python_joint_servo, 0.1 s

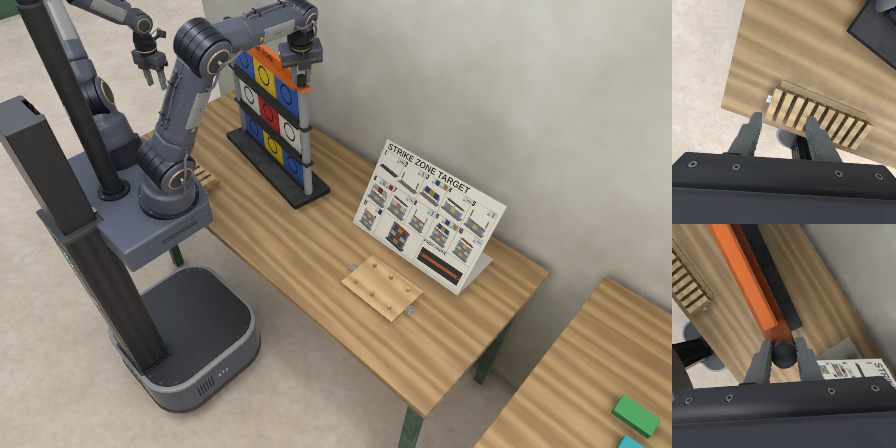R joints -1 18 4 82 -8 71 -55, 507 -211 463, 16 24 -96, 86 -51 2, 27. L joints 57 15 38 118 -38 49 22, 341 363 274, 0 0 -100, 29 -96 0, 51. Torso joints 588. Base. Camera -329 -1174 1227, 48 48 -73, 70 -71 -1
right.servo_j([-0.009, 0.317, 0.075, 1.438, -0.145, 1.235, -0.955])
right.gripper.move(0.027)
left.servo_j([0.988, 0.257, 0.658, 2.067, -0.667, 0.861, 0.379])
left.gripper.move(0.051)
torso.move(0.588)
base.move(0.000, 0.000, 0.000)

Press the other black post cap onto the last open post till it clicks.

right.servo_j([-0.012, 0.317, 0.076, 1.433, -0.146, 1.240, -0.953])
right.gripper.move(0.012)
left.servo_j([0.989, 0.253, 0.661, 2.064, -0.661, 0.866, 0.375])
torso.move(0.586)
